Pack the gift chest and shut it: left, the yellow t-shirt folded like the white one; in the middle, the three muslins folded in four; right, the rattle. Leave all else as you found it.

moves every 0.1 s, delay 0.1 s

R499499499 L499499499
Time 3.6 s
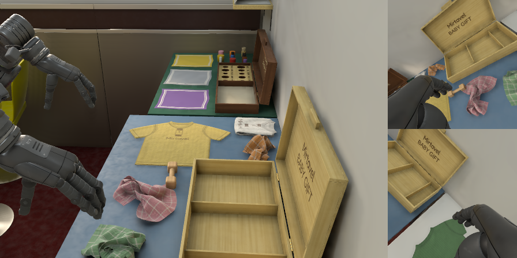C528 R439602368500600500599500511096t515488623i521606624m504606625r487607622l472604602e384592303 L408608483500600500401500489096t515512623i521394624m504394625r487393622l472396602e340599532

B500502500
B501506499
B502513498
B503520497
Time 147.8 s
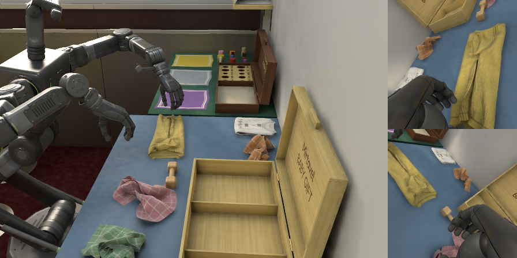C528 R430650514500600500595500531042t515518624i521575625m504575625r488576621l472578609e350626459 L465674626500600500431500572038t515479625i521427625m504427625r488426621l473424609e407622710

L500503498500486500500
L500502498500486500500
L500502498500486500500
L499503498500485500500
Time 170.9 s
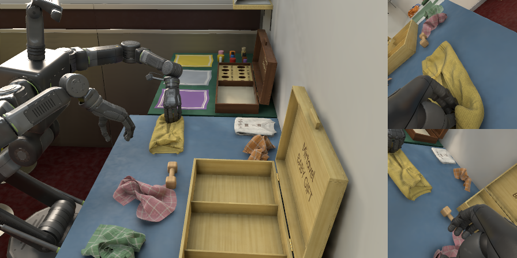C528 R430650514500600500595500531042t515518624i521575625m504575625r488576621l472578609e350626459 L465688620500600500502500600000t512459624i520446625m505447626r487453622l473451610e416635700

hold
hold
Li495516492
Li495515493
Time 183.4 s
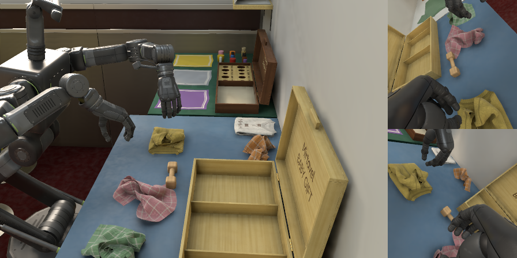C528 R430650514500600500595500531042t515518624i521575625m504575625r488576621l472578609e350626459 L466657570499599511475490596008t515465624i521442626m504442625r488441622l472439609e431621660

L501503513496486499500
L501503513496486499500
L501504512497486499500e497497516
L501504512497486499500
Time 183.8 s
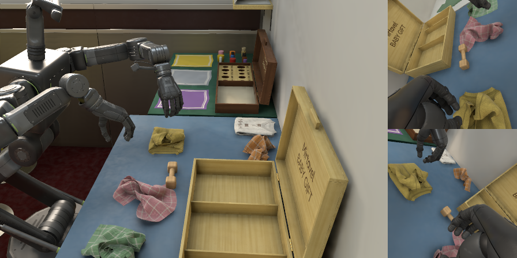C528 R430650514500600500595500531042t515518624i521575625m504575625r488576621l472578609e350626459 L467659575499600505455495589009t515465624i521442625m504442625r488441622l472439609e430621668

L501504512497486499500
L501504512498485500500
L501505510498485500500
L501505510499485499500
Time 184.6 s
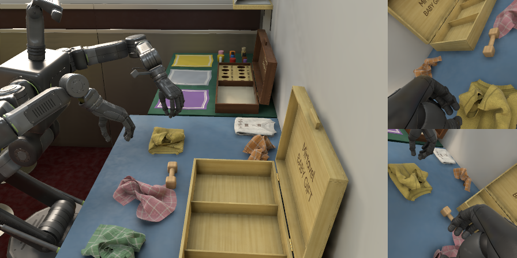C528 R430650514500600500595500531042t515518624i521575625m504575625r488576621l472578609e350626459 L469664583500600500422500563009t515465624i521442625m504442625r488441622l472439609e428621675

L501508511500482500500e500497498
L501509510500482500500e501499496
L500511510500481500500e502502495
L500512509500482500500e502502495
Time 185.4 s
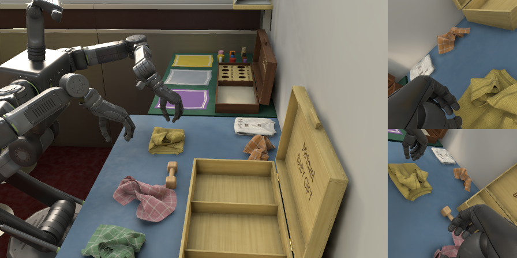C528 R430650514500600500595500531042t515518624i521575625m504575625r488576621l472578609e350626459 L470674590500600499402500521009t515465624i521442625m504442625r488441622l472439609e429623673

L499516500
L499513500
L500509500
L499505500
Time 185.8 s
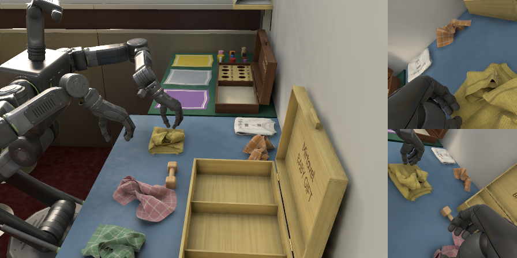C528 R430650514500600500595500531042t515518624i521575625m504575625r488576621l472578609e350626459 L470680590500600499402500519009t515465624i521442625m504442625r488441622l472439609e429626673

hold
L499499501
hold
Lt500503500i500496500m500496500r500497500l500497500
L499499497t500509500i500491500m500491500r500491500l500491500
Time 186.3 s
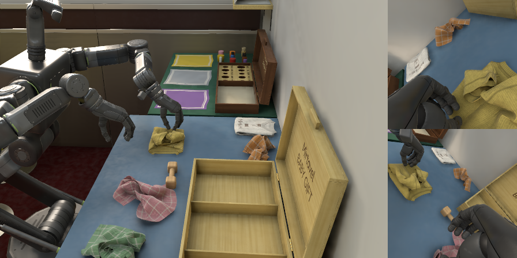C528 R430650514500600500595500531042t515518624i521575625m504575625r488576621l472578609e350626459 L470682590500600500402500519010t515466624i521441625m504441625r488440622l472438609e429627673

L498499493t500514500i500486500m500488500l499487500
L498499491t500516500i500484500m500484500r500489500l500487500
L498498491501499500500t500517500i500483500m500483500r500486500l500484500
L498498491t500518500i500483500m500482500r500481500l501485500
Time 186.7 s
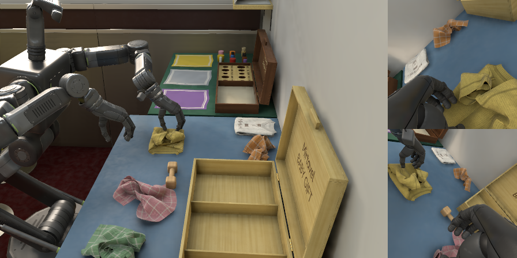C528 R430650514500600500595500531042t515518624i521575625m504575625r488576621l472578609e350626459 L469682587500600500402500519042t515481624i521425625m504425625r488428622l472423609e430627670

L498498491500500500500t500518500i500483500m500482500r500483501l501486498e502497489
L498499491t500515501i500484500m500482500r500483500l501488496e501497491
L498499491t500515499i500486499m500485499r500486499l500488494
L497500491r500488499
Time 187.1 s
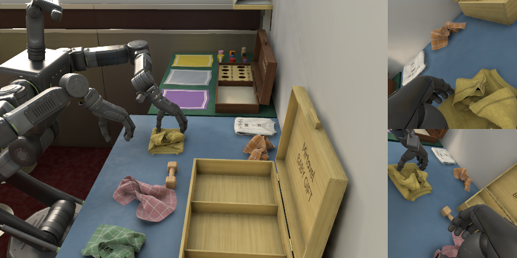C528 R430650514500600500595500531042t515518624i521575625m504575625r488576621l472578609e350626459 L469681582500600500402500518092t515506625i521400625m504399625r487403622l473403606e431626665

L497500491i500497500
L498499492i500499500m500499500r500496500
L498498492
L497498491
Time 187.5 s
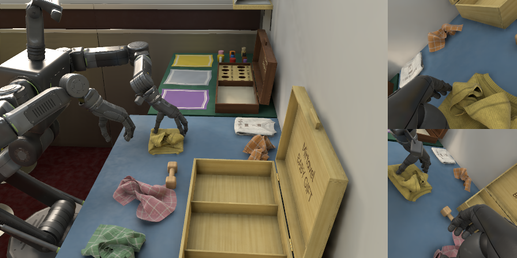C528 R430650514500600500595500531042t515518624i521575625m504575625r488576621l472578609e350626459 L468682578500600500402500518096t515510624i521397625m504395625r487395622l473401605e431626662

L497499491
L498499491
L498499491
L498499491
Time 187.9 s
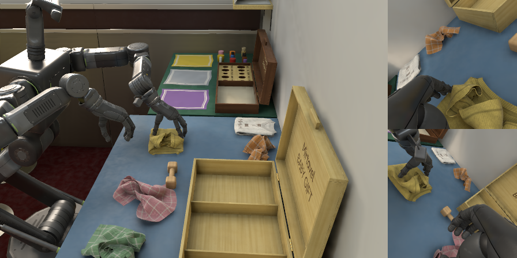C528 R430650514500600500595500531042t515518624i521575625m504575625r488576621l472578609e350626459 L468682574500600500402500518096t515511623i521399626m504395625r487395622l473401605e432627658

L497499491
L497499492
L497499491
L498499491
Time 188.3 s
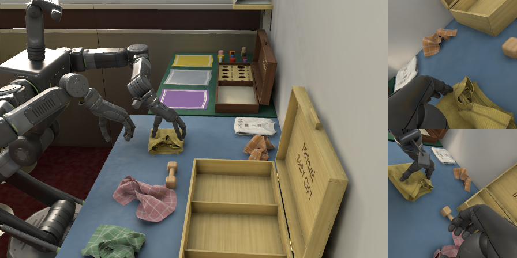C528 R430650514500600500595500531042t515518624i521575625m504575625r488576621l472578609e350626459 L467682570500600500402500518096t515511623i521399626m504395625r487395622l473401605e432627654

L498499491
L497499491e500497489
L497499492
L498499492
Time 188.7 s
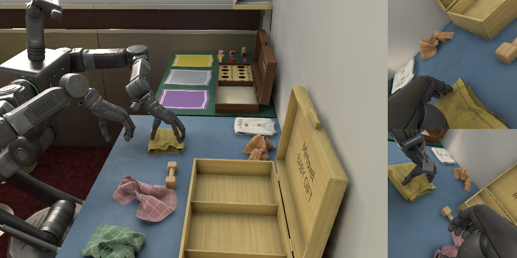C528 R430650514500600500595500531042t515518624i521575625m504575625r488576621l472578609e350626459 L466682565500600500402500519096t515511623i521399626m504395625r487395622l473401605e432626649

L498499491
L498499491
L497499491
L498499492
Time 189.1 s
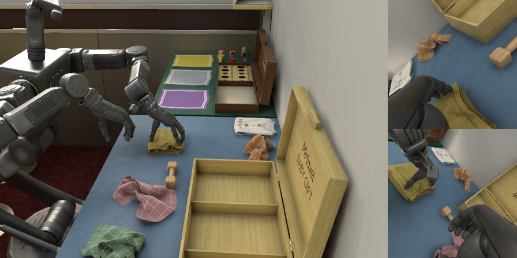C528 R430650514500600500595500531042t515518624i521575625m504575625r488576621l472578609e350626459 L465682561500600500402500518096t515511623i521399626m504395625r487395622l473401605e432627645

L498500491
L498500491
L498499492
L498499495
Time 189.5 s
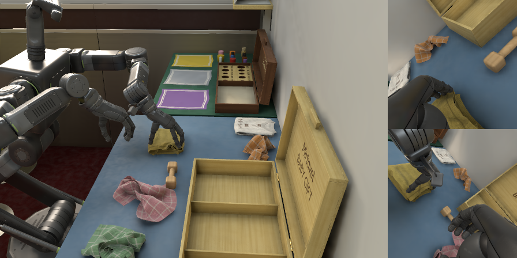C528 R430650514500600500595500531042t515518624i521575625m504575625r488576621l472578609e350626459 L465682558500600500402500518096t515511623i521399626m504395625r487395622l473401605e432627642

hold
hold
hold
L499494501
L499487500
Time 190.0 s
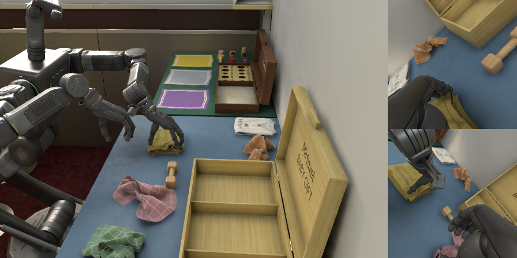C528 R430650514500600500595500531042t515518624i521575625m504575625r488576621l472578609e350626459 L465682557500600500402500518096t515511623i521399626m504395625r487395622l473401605e431627640

L499479500
L499474501e499484499
L499470503
L499469506
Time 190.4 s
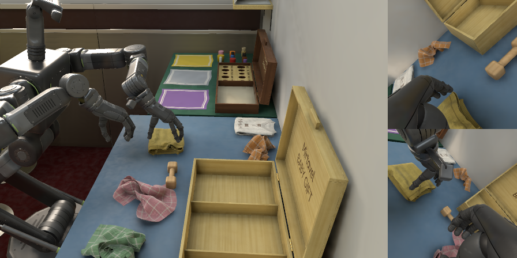C528 R430650514500600500595500531042t515518624i521575625m504575625r488576621l472578609e350626459 L465672557500600500402500518096t515511623i521399626m504395625r487395622l473401605e431622641

L498469513
L498470521
L497471528
L497473534e498485531
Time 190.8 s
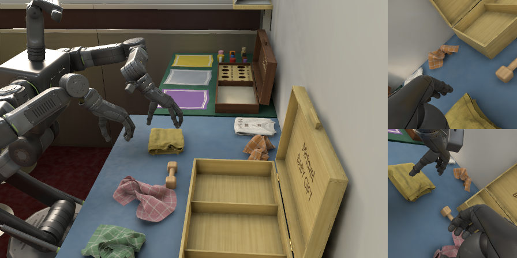C528 R430650514500600500595500531042t515518624i521575625m504575625r488576621l472578609e350626459 L464661562500600500402500518096t515511623i521399626m504395625r487395622l473401605e431617645

L496475537e497486533
L495476540e495487536
L495479541500500500500
L495481541
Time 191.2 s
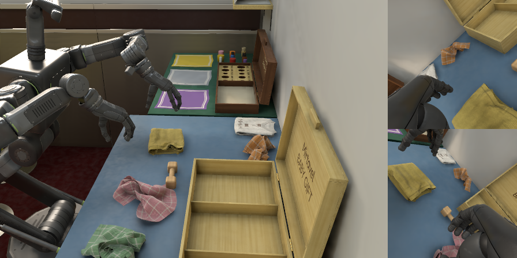C528 R430650514500600500595500531042t515518624i521575625m504575625r488576621l472578609e350626459 L462650580500600500402500518096t515511623i521399626m504395625r487395622l473401605e429611664

L495485539
L495486537
L494488536
L493488536
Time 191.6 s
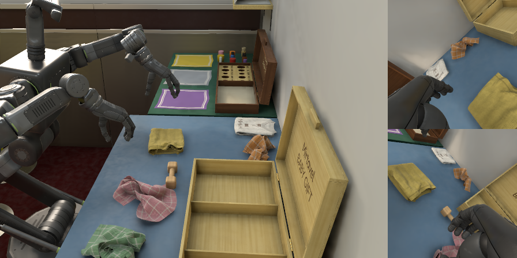C528 R430650514500600500595500531042t515518624i521575625m504575625r488576621l472578609e350626459 L460645596500600500402500519096t515511623i521399626m504395625r487395622l473401605e425610678

L492489537e486497531
L491490537e484498533
L490492538e482499533
L489494537e482504532
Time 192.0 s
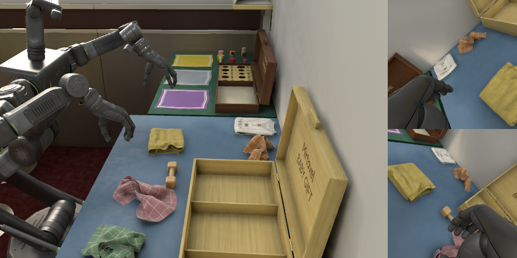C528 R430650514500600500595500531042t515518624i521575625m504575625r488576621l472578609e350626459 L457641609500600500402500519096t515511623i521399626m504395625r487395622l473401605e420609689

L490494534e482503528
L491497529
L494497522
L495498515
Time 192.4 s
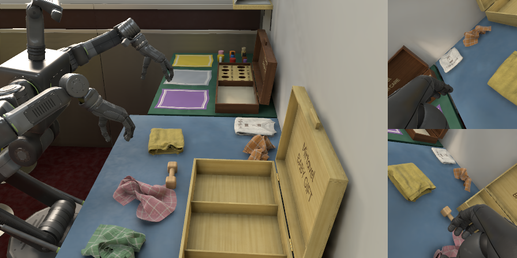C528 R430650514500600500595500531042t515518624i521575625m504575625r488576621l472578609e350626459 L453640623501600500402501519096t515511623i521399626m504395625r487395622l473401605e411611703

hold
hold
hold
L499499501
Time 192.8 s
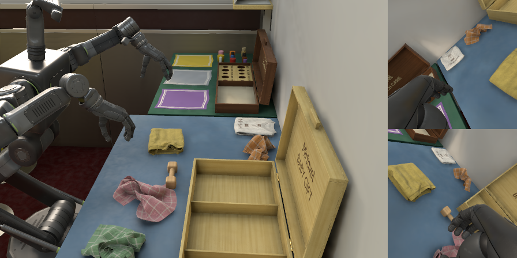C528 R430650514500600500595500531042t515518624i521575625m504575625r488576621l472578609e350626459 L453640625500600500402500519096t515511623i521399626m504395625r487395622l473401605e410612704

hold
B500492500
B500479500
L499499497 B500465500
B499454500
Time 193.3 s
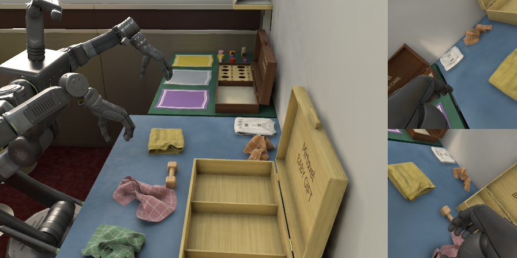C528 R430649510500600499595500532042t515518624i521575625m504575625r488576621l472578609e349626451 L452640621500600499402500518096t515511623i521399626m504395625r487395622l473401605e409612696

B499447500
B500446501
B500450501
B500459500
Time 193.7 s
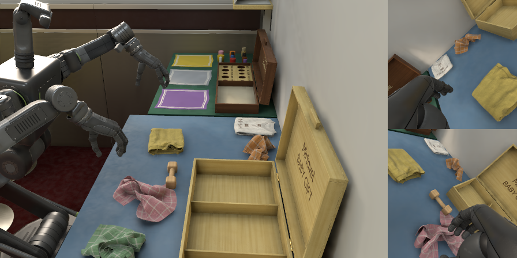C528 R428650485500600500595500532042t515518624i521575625m504575625r488576621l472578609e347626428 L450639596500600500402500519096t515511623i521399626m504395625r487395622l473401605e407612674

B500472500
B500486500
B501493500
B505488500
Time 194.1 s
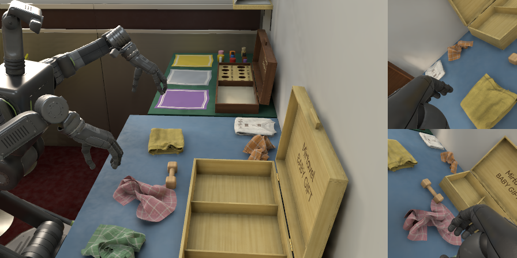C528 R427650475500600500595500531042t515518624i521575625m504575625r488576621l472578609e347626420 L449640586500600500402500518096t515511623i521399626m504395625r487395622l473401605e406612666

B510475500
B515461499
R501503491501501500500 B518450499
B521444499
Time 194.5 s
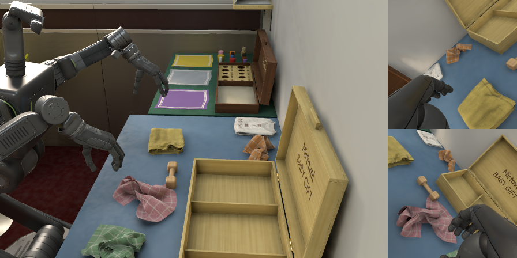C528 R430649464500600499595500531042t515518624i521575625m504575625r488576621l472578609e350626404 L453640575500600500402500519096t515511623i521399626m504395625r487395622l473401605e411611649

R499499500 B522442499
B521443499
B520446500
B518452500
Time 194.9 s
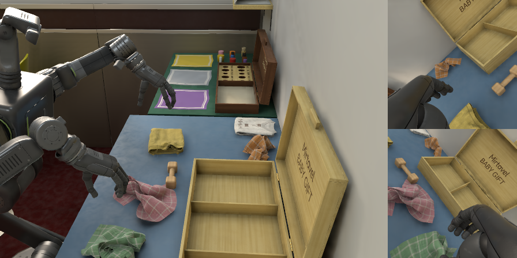C528 R437650439500600500595500530042t515518624i521575625m504575625r488576621l472578609e356626385 L460640550500600500402500519096t515511623i521399626m504395625r487395622l473401605e417612630

B515461499
B511471499
B507483500
hold
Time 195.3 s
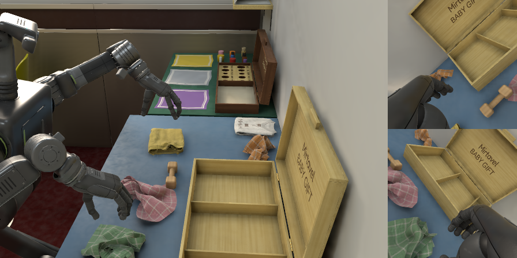C528 R442650420500600500595500530042t515518624i521575625m504575625r488576621l472578609e361626366 L465640532500600501402500519096t515511623i521399626m504395625r487395622l473401605e422612612

hold
hold
hold
hold
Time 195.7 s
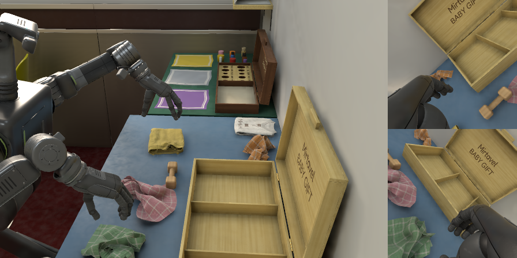C528 R442649421501600500595500531042t515518624i521575625m504575625r488576621l472578609e362626365 L465640532500600500402500519096t515511623i521399626m504395625r487395622l473401605e422612611

hold
hold
hold
L498500504500498500500t500496501i500499500m500503501r500501500l499503501
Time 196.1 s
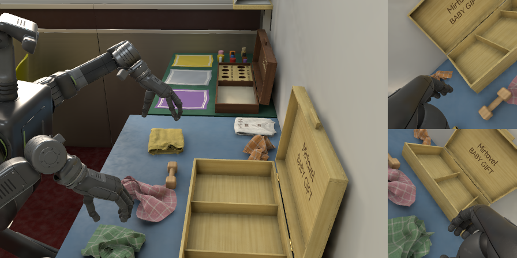C528 R442650420500600500595500530042t515518624i521575625m504575625r488576621l472578609e362626365 L465640531500600500402500519096t515511623i521399626m504395625r487395622l473401605e422612610

L499500507500495500500t500490501i500504500m500508501r500507500l500507503
L499501512500492500500t500486501i500509500m500512500r500512500l500511504
L498503515500489500500t500489500i500510500m500511500r500511500l500512502
L498504519500486500500t500490500i500509500m500511500r500511500l499510500
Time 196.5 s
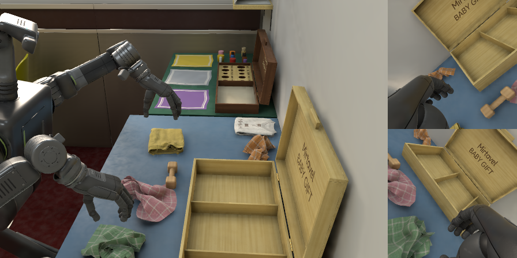C528 R442650420500600500595500530042t515518624i521575625m504575625r488576621l472578609e362626365 L465641534500600500401500510078t515498625i521406626m504406625r487405622l473413610e421612612

L498505522500483499500t500489500i500510500m500512500r500512500l499507499
L498506524500482499500t500489500i500509500m500512500r500512500l500508499
L498507523500482500500t500491500i500509500m500512500r500512500l500504500
L498507523500482500500t500491500i500510500m500512500r500512500l500504500
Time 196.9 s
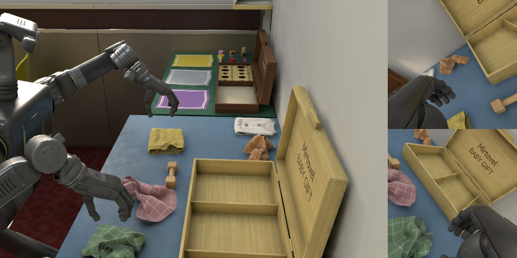C528 R442650420500600500595500530042t515518624i521575625m504575625r488576621l472578609e362626365 L464643542501600500401501489054t515487625i521417626m504419626r487418622l472423609e419613614

L498508523500483500500t500491500i500512500m500506500r500510500l500504500
L499508523500483500500t500497500i500507500m500506500
L499508522500482500500t500496500i500505500e495498504
L498509522500482500500t500496499i500504499m500502499e494496504
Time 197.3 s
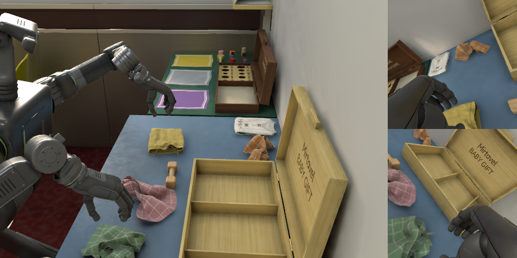C528 R442650420500600500595500530042t515518624i521575625m504575625r488576621l472578609e362626365 L464647553500600500408500461033t515478625i521430626m504431626r487431622l473429609e416614617

L498508521500483500500t501488497i500507498m500503499e494494505
L499509522500483500500t500499500i500501500m500500499e492494504
L499509522500482500500i500498500m500499500e493492503
L499510522500482500500e493493504
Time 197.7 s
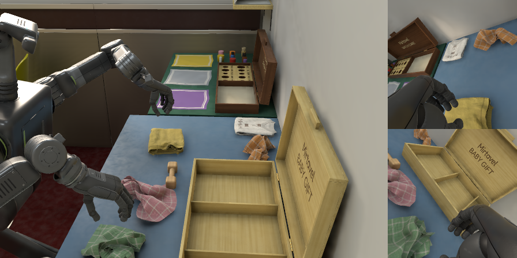C528 R442650420500600500595500530042t515518624i521575625m504575625r488576621l472578609e362626365 L464651562501600500421500439023t516471624i521434625m504433625r487431622l473429609e413612619

L499511521500483501500i500499500m500500501e494493503
L500512521499483501500e495495502
L500512521499483500500e495496502
L499513521498483500500e494499504
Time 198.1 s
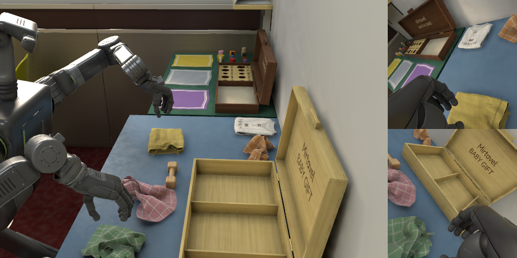C528 R442650420500600500595500530042t515518624i521575625m504575625r488576621l472578609e362626365 L464656570500600499439499421027t515474625i521432625m504432626r487431622l473429609e411609620

L499513521498482501500e495502505
L499513521497482501500e495501504
L499515521497483501500e496502503
L499515520497483501500
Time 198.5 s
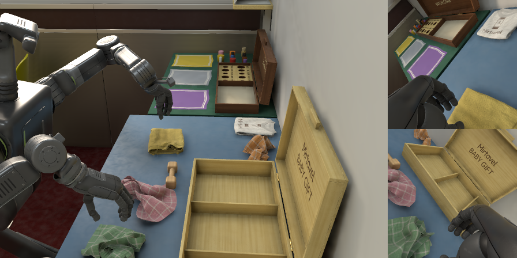C528 R442650420500600500595500530042t515518624i521575625m504575625r488576621l472578609e362626365 L464662578499600495459496409027t515474625i521432625m504432626r487431622l473429609e409610622

L500516521497483502500
L500517520496483501500
L500516519496483501500
L499514517497484501500
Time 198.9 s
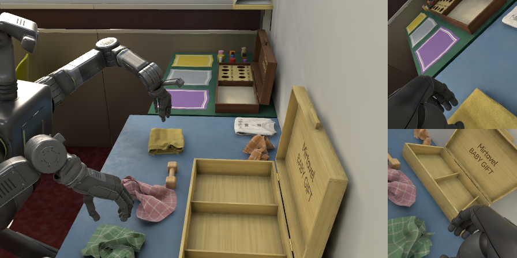C528 R442650420500600500595500530042t515518624i521575625m504575625r488576621l472578609e361626365 L464669586499600490482490402027t515474625i521432625m504432626r487431622l473429609e407613624

L500512515497487501500
L500509511498491500500
L499506507499494500500
L499502503
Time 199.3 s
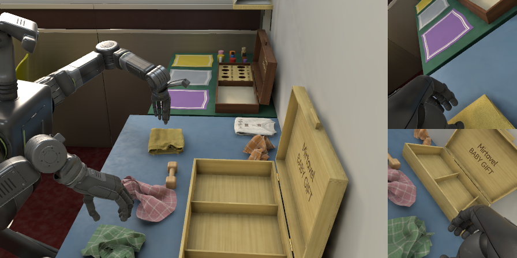C528 R442650420500600500595500530042t515518624i521575625m504575625r488576621l472578609e361626365 L464675593500599486503486401027t515474625i521432625m504432626r487431622l473429609e406617626

L499500501500499500500
hold
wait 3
L499499499
hold
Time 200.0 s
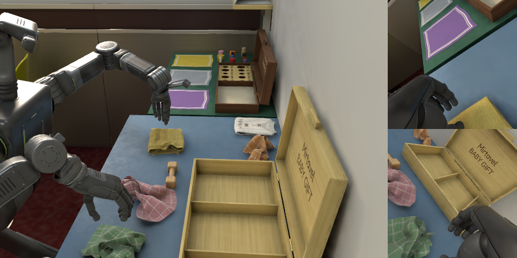C528 R442650420500600500595500530042t515518624i521575625m504575625r488576621l472578609e361626365 L464675593501599485505485401027t515474625i521432625m504432626r487431622l473429609e406617626

L500499499
hold
hold
hold
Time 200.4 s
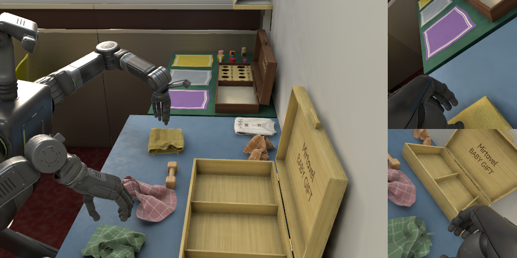C528 R442650420500600500595500530042t515518624i521575625m504575625r488576621l472578609e361626365 L464675593501599485504485401027t515474625i521432625m504432626r487431622l473429609e406617626

L499500500
L499503500
L499506500
L499508500
L498511500
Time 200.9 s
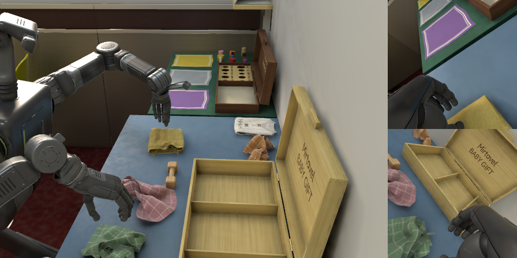C528 R442650420500600500595500530042t515518624i521575625m504575625r488576621l472578609e361626365 L464678593501599485504485401027t515474625i521432625m504432626r487431622l473429609e406617625

L499513499
L499514499
L499513500499500500500
L499512500e501502500
